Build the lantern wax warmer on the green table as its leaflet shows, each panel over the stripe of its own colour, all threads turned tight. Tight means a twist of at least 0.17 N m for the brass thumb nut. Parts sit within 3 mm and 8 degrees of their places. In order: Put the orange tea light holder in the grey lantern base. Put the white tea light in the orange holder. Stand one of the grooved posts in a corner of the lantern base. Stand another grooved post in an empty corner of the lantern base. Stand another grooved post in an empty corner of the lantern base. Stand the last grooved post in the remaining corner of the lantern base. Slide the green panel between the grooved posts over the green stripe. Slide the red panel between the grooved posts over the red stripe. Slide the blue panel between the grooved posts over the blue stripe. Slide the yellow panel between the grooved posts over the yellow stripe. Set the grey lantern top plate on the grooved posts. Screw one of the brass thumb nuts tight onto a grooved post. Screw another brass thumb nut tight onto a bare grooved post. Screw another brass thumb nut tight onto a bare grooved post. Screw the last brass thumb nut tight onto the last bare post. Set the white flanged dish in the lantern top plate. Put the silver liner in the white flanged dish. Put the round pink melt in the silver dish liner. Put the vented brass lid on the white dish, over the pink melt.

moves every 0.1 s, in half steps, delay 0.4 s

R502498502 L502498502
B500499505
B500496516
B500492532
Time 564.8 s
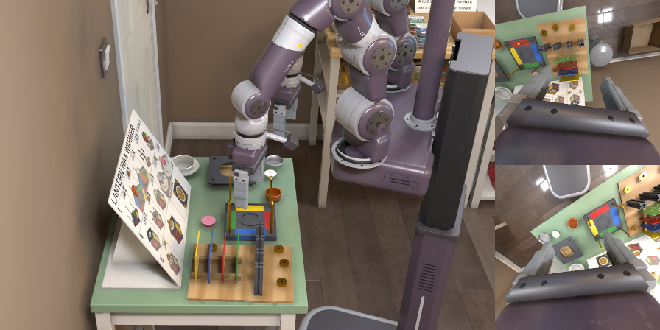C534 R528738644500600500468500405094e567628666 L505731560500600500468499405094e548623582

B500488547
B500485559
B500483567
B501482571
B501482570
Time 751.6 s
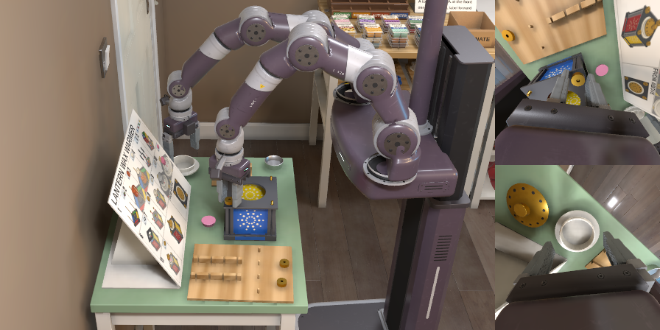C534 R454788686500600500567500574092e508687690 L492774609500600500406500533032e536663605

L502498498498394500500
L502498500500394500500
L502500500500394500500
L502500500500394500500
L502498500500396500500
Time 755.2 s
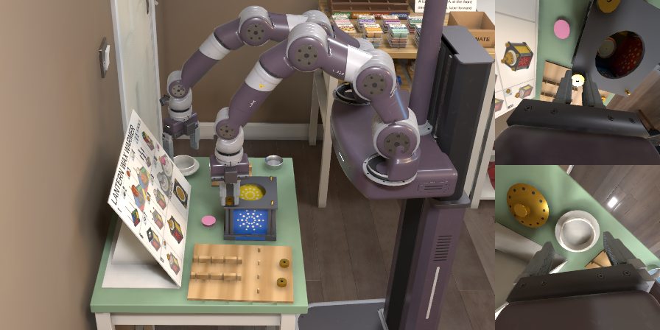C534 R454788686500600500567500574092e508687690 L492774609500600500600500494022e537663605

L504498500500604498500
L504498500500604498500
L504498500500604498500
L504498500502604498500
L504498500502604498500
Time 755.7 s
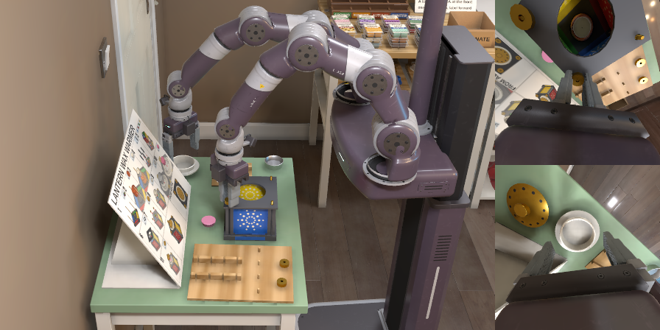C534 R454788686500600500567500574092e508687690 L492774609500600500551500414022e537663605

L504498500500604500500
L504498500500604500500
L504498500502604500500
L504498500502604500500
L504498500500604500500
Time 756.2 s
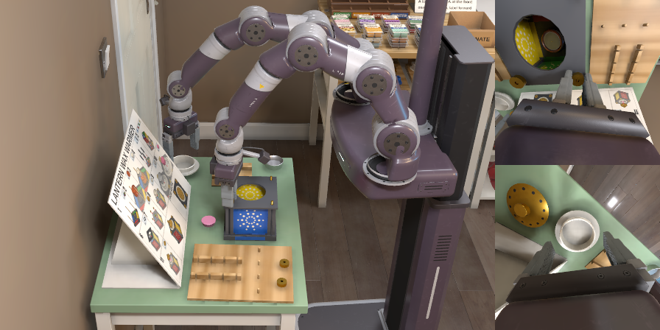C534 R454788686500600500567500574092e508687690 L492774609500600500458500409022e536663605

L504498500500604500500
L504498500500596500500
L504498500500562500500
hold
hold
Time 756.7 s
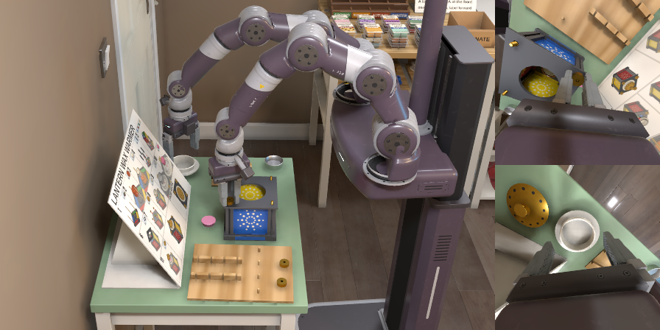C534 R454788686500600500567500574092e508687690 L492774609500600500402500482022e536663605

hold
L504498500500518500500
L504498500500534500500
L504498500500540500500
L504498500500536500500
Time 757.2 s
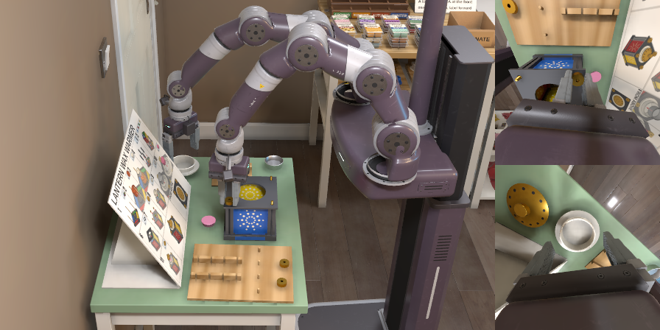C534 R454788686500600500567500574092e508687690 L492774609500600500402500519022e536663605

L504498500502524498500
hold
L504498498500502500500
hold
hold
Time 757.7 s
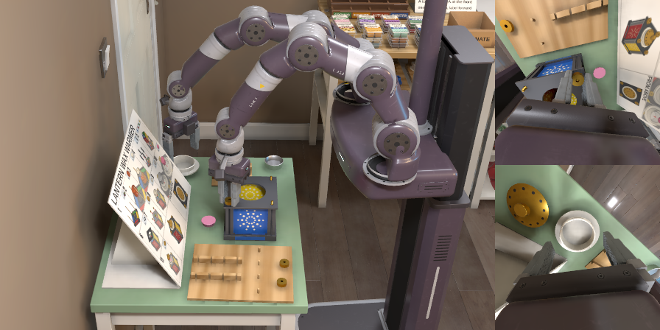C534 R454788686500600500567500574092e508687690 L492774609500600500411500545023e536663605

L504498498500524500500
L504498498500544500500
L504498500500534500500
hold
hold
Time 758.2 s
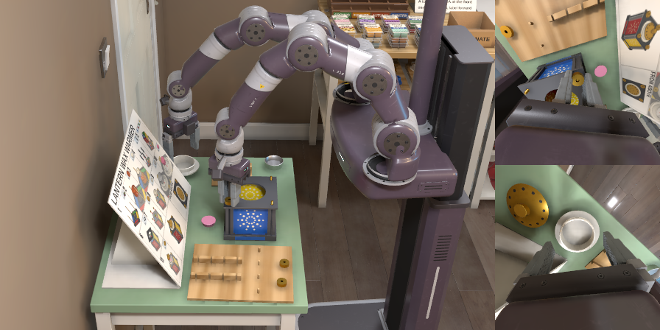C534 R454788686500600500567500574092e508687690 L492774609500600500415500552023e536663605

L504498498500502500511
hold
hold
L500498500
hold
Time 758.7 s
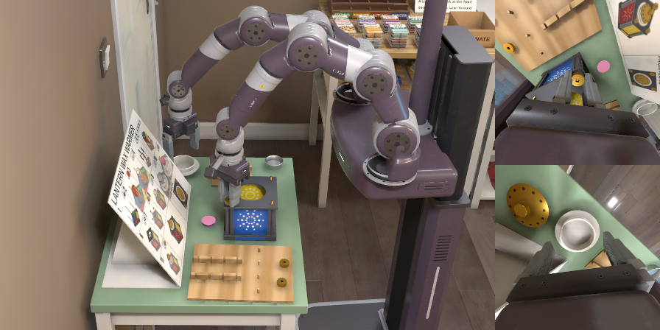C534 R454788686500600500567500574092e508687690 L492774609500600500423500564025e537663605

hold
hold
hold
L508482496500496500500
L514468491500492500500
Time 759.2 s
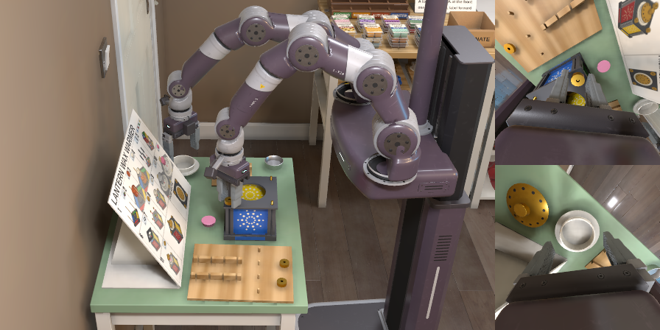C534 R454788686500600500567500574092e508687690 L492774609500600500424500565034e536663605

L521466483500480500500
L529474477500466500503
L533482475500458500500
L531488475500458498500
L529494477500458498500
L529498477498456500500
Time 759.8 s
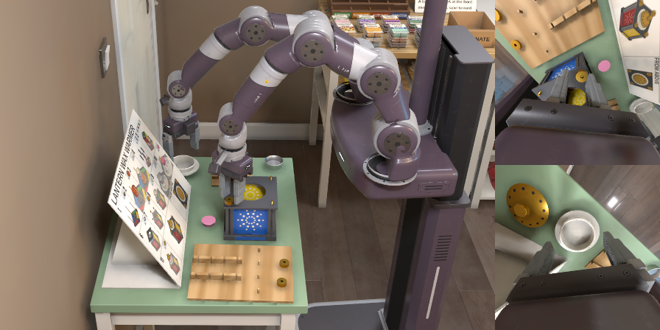C534 R454788686500600500567500574092e508687690 L495768606499600500417500556035e542658603

L533500475498452500500
L535500473500446500500
L537504471500440498500
L535508471500438498500
L535512473498438500500
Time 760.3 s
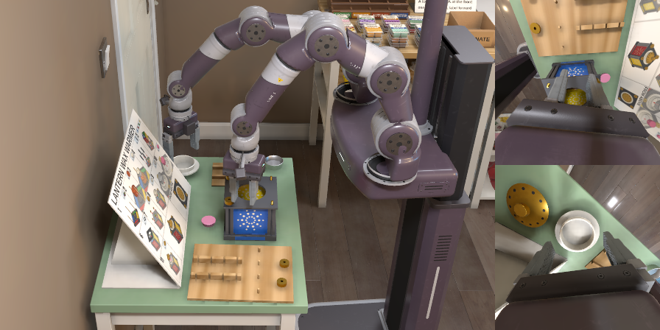C534 R454788686500600500567500574092e508687690 L503767600499600500402499519037e547654600

L533516475498438500500
L533518475500438500500
L531520475500438500500
L529522477498436500500
L529526479498436498500
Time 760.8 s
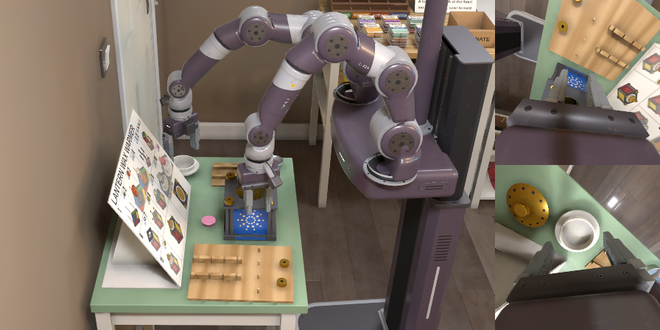C534 R454788686500600500567500574092e508687690 L512769592500600500407500463037e550653596

L529530477500436500500
L529532477500438500500
L529532479500440500500
L529534479498444500500
L525536481498450500500
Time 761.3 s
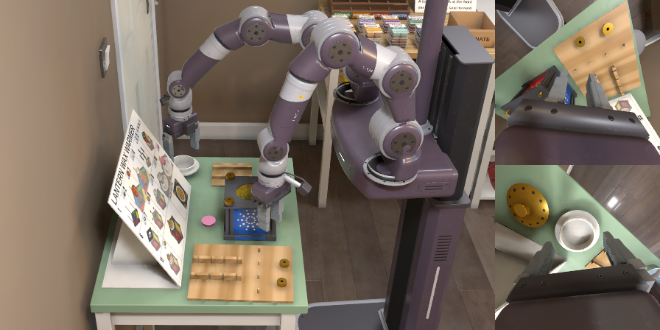C534 R454788686500600500567500574092e508687690 L518775587500600500439500421037e549655592

L523538487500456500500
L514536491500466500500
L508530494498480500500
L504516498
L504504500500498500500
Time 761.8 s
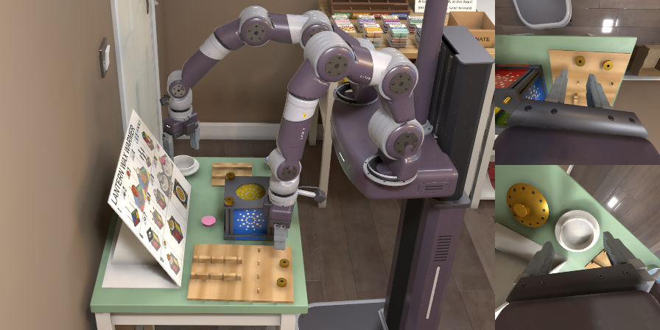C534 R454788686499600500567500574092e508687690 L525785581500600500488500401037e546661587

hold
hold
L502518502
L504536502
Re498500500 L504542502e486540495
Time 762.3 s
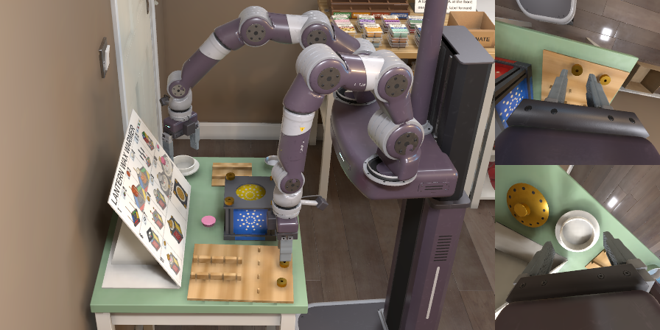C534 R454788686500600500567500574092e508687690 L527791579500600500506500400037e542666584

Re498498500 L502538500500500502500e494538498
L502522500
hold
hold
L502498500500500500481
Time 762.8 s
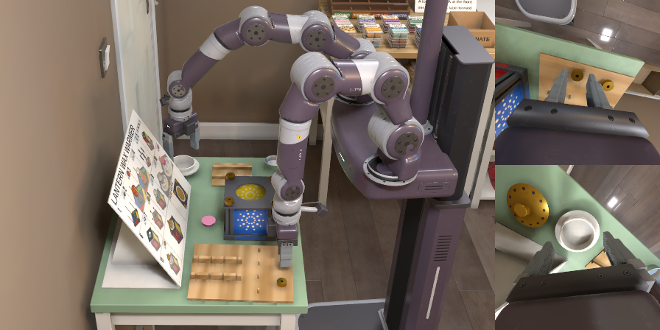C534 R454788686499600500567500574092e508687690 L527799580500600500506500400037e539674583

hold
hold
hold
hold
L502498502500500500492
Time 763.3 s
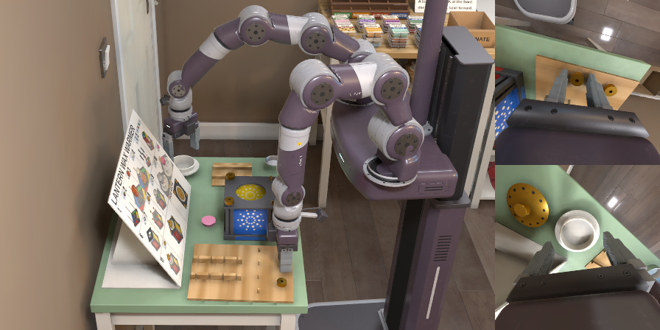C534 R454788686500600500567500574092e508687690 L527800579500600500506500400023e539675583

hold
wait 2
L502480500500498502500
L502456502500492502500
L499430514500474500500
L497410528500458498500
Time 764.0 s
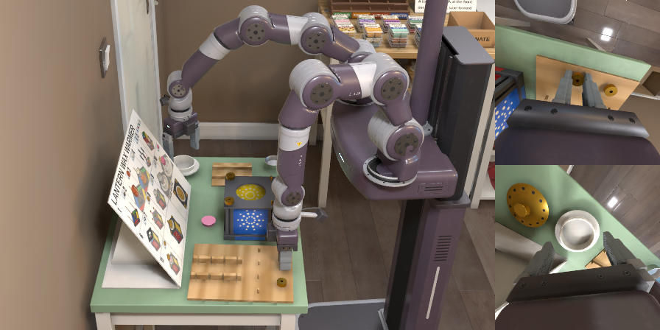C534 R454788686500600500567500574092e508687690 L527801580500600500506500400023e539675583

L497402538500446498500
L496406544500440498500
L494418554502436498500
L492432564502436500500
L489450574502436500500
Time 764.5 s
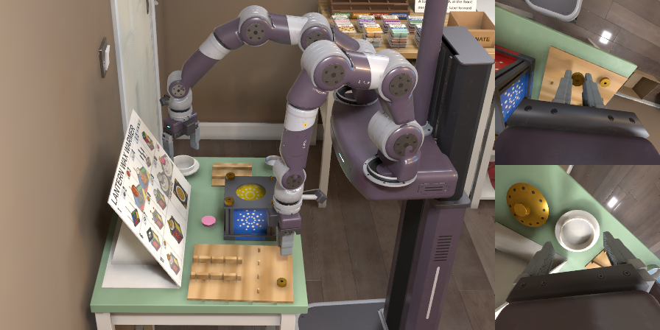C534 R454788686500600500567500574092e508687690 L527784583499600499528500404023e550659590

L489466584502436500500
L489480590502436500500
L488490592502438500500
L489498584504446500500
L491500574504454500500
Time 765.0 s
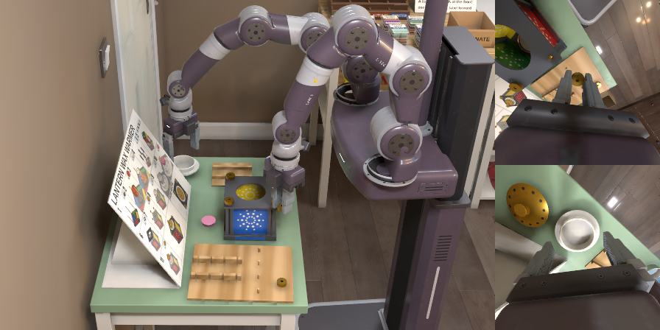C534 R454788686500600500567500574092e507687690 L525766600499600499576500435023e561649601

L493500566502460500500
L494502562502464500500
L492506562502470500500
L492510560502472500500
L494516546502480500500
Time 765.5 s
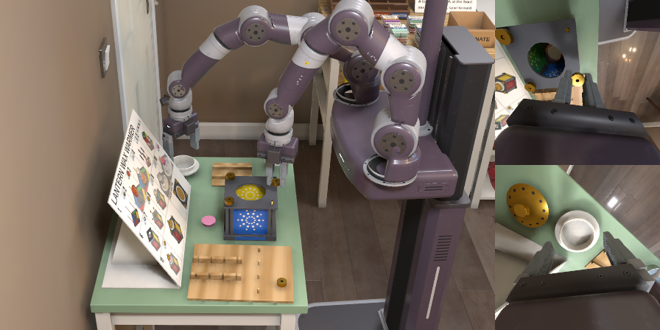C534 R454788686500600500567500574092e508687690 L521765621500600499598500480023e559650611

L499522532502486502500
L501516516
hold
hold
hold
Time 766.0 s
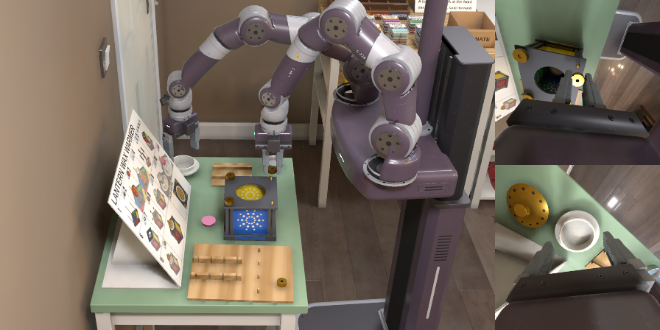C534 R454788687500600500567500574092e508687690 L519768635500600500600500503023e555654619

L500502500
L500508500
L500510500
L502508500500500500500
L502508500
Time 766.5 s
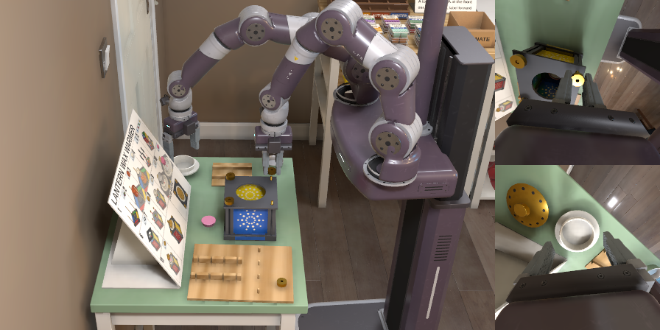C534 R454788686500600500567500574092e508687690 L519769637499600500600501505023e554654619

L502510500
L502510498
L502508498
L502498500
L502498500500500500504
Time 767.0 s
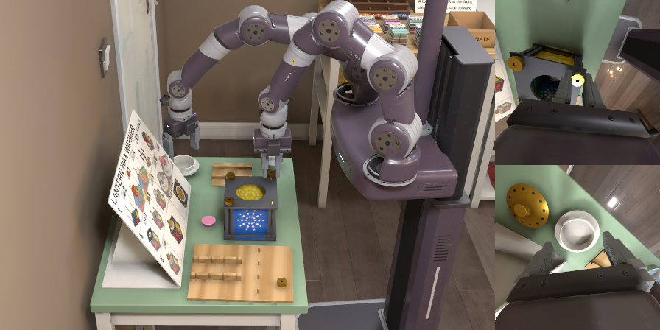C534 R454788686500600500567500574092e508687690 L519772637500600500600500505023e552656620

hold
hold
hold
hold
L502498500500542500500
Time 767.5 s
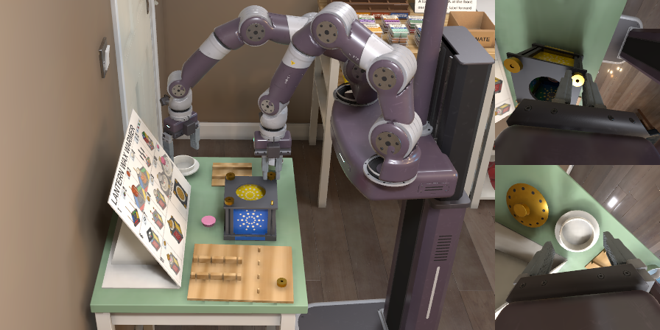C534 R454788686500600500567500574092e508687690 L519773637500600500600500505023e552656620

L502498500500586500500
L502498498500604500500
L502498498500604500500
L502498498500604500500
L500498498500604500500
L500498498500604500500
